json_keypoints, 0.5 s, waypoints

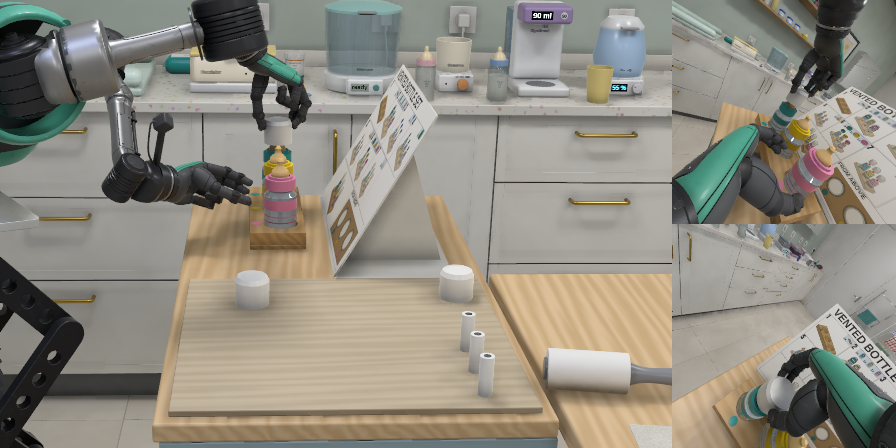R 563 -46 170, 0 0 -100, 99 -17 0, 44, tips 15 17 124, 24 76 126, 7 76 125, -10 43 56, -22 42 51. L 419 -158 88, 80 -48 -36, -52 -85 0, 66, tips 15 -6 124, 24 -87 126, 7 -88 125, -10 -40 66, -22 -39 59. Base. Camera -542 -1703 642, 57 76 -32, 80 -59 2
{"right": {"points": [562.6, -46.3, 290.5, 531.6, -40.5, 170.3, 594.7, -51.4, 170.6], "thumb": [15.1, 16.9, 124.4], "index": [24.1, 76.1, 125.6], "middle": [6.7, 76.0, 125.1], "ring": [-9.9, 43.1, 56.1], "little": [-21.8, 41.6, 50.7]}, "left": {"points": [323.5, -100.2, 131.8, 396.8, -195.0, 88.0, 441.6, -121.2, 88.4], "thumb": [15.0, -6.2, 124.3], "index": [23.6, -87.3, 125.6], "middle": [6.8, -87.7, 125.1], "ring": [-9.6, -40.2, 65.7], "little": [-21.6, -39.0, 59.1]}, "base": [0.0, 0.0, 0.000]}

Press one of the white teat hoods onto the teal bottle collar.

{"right": {"points": [563.0, -49.2, 280.5, 539.3, -41.5, 160.6, 588.0, -50.0, 160.6], "thumb": [15.6, 28.7, 122.6], "index": [22.8, 69.7, 125.0], "middle": [6.6, 70.9, 124.0], "ring": [-10.1, 42.6, 56.0], "little": [-21.1, 40.8, 51.2]}, "left": {"points": [323.5, -100.2, 131.8, 396.7, -195.0, 88.1, 441.5, -121.2, 88.4], "thumb": [15.2, -6.0, 124.2], "index": [23.5, -87.3, 125.6], "ring": [-9.7, -40.1, 65.3], "little": [-21.3, -39.1, 58.6]}, "base": [-0.1, -0.1, 0.000]}
